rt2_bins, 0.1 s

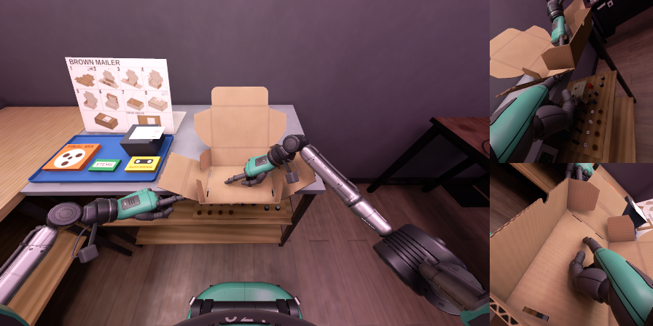R 470 -35 782, 0 1 -100, 5 100 1, 0, tips 32 86 80, 26 145 94, 6 36 71, -9 33 67, -21 34 62. L 361 259 780, 16 -20 -97, -55 80 -25, 0, tips 37 -83 86, 27 -142 98, 6 -35 72, -9 -33 67, -20 -34 62. Base. Head 0 41. Camera 140 0 1283, 66 0 -75, 0 -100 0

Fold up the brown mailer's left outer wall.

0 128 128 128 128 128 128 255 130 126 131 129 126 129 128 128 128 128 128 128 128 128 128 134 121 135 130 130 117 255 128 128 128 127 128 126 128 128 128 128 128 128 128 128 128 128 128 128 128 128
